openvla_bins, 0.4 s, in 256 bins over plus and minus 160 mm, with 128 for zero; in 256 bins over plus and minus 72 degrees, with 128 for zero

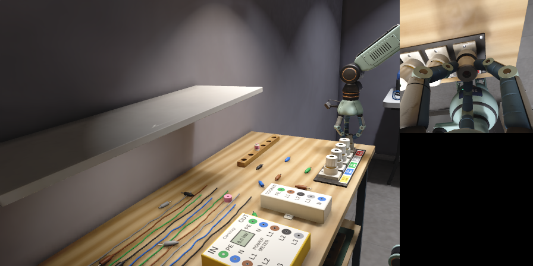R 603 8 1235, 9 95 30, 97 -15 20, 30, tips 0 -23 146, 22 10 147, -17 14 146. Base. Camera 514, -9 -95 -30

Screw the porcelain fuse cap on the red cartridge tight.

128 126 128 128 125 127 82 128 115 131 143 135 132 114 137 132 128 128 128
